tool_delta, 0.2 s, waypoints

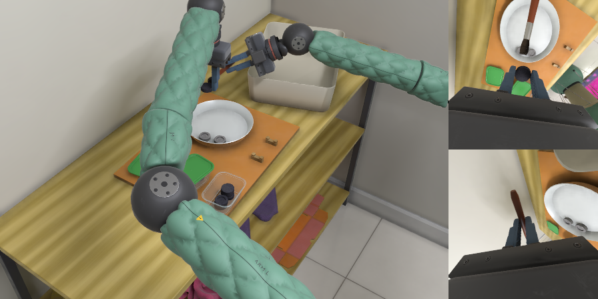R 14 811 1240, -91 41 -1, 38 84 -39, 11. L -44 767 1091, -1 100 0, 93 1 -37, 32. Camera 972, 0 67 74, 100 0 0

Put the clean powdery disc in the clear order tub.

R506489494498504493489 L459523522499500503495
